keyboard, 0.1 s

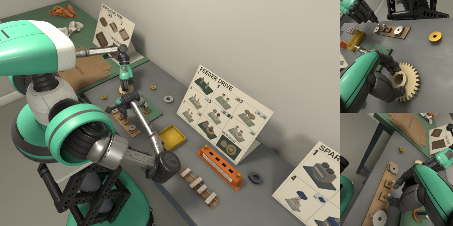R -243 864 759, 0 100 1, -59 -1 81, 10, tips 15 29 124, 15 64 125, 6 44 74, -10 41 66, -21 39 59. L -273 906 1023, 1 100 0, -13 0 99, 34, tips 15 -22 124, 24 -71 125, 6 -71 125, -10 -40 59, -21 -40 54. Base. Camera 938, 0 75 67, 100 0 0

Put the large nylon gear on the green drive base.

R> x1 L> a1 r11 x15 little -1 0 -2
